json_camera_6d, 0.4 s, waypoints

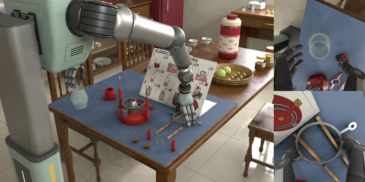R 245 134 1593, 3 90 44, 32 41 -85, 118, tips 0 -69 145, 23 67 147, 0 67 147, -23 102 129. L -332 -55 1695, 3 89 45, 44 -41 80, 88, tips 0 54 145, 23 -52 147, 0 -52 146, -23 -52 147. Base. Camera 863, -3 -90 -44
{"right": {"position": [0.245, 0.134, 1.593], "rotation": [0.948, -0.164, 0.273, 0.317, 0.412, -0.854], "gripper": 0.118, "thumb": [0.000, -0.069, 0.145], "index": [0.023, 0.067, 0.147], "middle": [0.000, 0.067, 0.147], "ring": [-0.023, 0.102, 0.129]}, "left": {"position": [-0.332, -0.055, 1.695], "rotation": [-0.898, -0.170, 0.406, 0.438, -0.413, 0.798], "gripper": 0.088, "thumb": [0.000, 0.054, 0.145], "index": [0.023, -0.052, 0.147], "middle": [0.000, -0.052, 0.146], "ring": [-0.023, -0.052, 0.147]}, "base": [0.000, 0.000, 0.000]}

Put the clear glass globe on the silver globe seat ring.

{"right": {"position": [0.245, 0.134, 1.593], "rotation": [0.948, -0.164, 0.273, 0.317, 0.412, -0.854], "gripper": 0.101, "thumb": [0.000, -0.056, 0.148], "index": [0.023, 0.057, 0.149], "middle": [0.000, 0.056, 0.149], "ring": [-0.023, 0.096, 0.134]}, "left": {"position": [-0.332, -0.055, 1.695], "rotation": [-0.898, -0.169, 0.406, 0.438, -0.413, 0.798], "gripper": 0.088, "thumb": [0.000, 0.053, 0.145], "index": [0.023, -0.052, 0.147], "middle": [0.000, -0.051, 0.146], "ring": [-0.023, -0.052, 0.147]}, "base": [0.000, 0.000, 0.000]}
